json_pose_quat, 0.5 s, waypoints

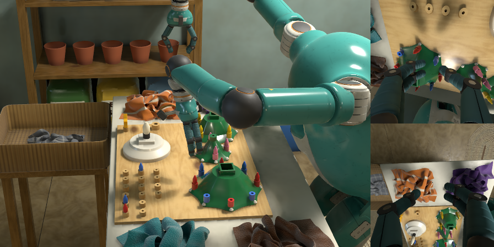R 462 -443 964, 0 0 -100, -100 -1 0, 47, tips 0 -32 145, 12 32 147, -12 31 147. L 468 118 879, -17 15 -97, 6 -98 -16, 26, tips 0 22 145, 12 -21 146, -12 -20 146. Base. Camera 631 1543 1714, -9 -88 -47, -100 9 1
{"right": {"position": [0.462, -0.443, 0.964], "rotation": [0.001, 0.710, -0.704, 0.001], "gripper": 0.047, "thumb": [0.000, -0.032, 0.145], "index": [0.012, 0.032, 0.147], "middle": [-0.012, 0.031, 0.147]}, "left": {"position": [0.468, 0.118, 0.879], "rotation": [0.078, -0.993, -0.039, 0.081], "gripper": 0.026, "thumb": [0.000, 0.022, 0.145], "index": [0.012, -0.021, 0.146], "middle": [-0.012, -0.020, 0.146]}, "base": [0.000, 0.000, 0.000]}

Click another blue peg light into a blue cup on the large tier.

{"right": {"position": [0.462, -0.444, 0.964], "rotation": [0.000, 0.710, -0.704, 0.001], "middle": [-0.012, 0.031, 0.146]}, "left": {"position": [0.594, 0.080, 0.863], "rotation": [0.056, -0.991, 0.096, 0.077], "middle": [-0.012, -0.021, 0.146]}}
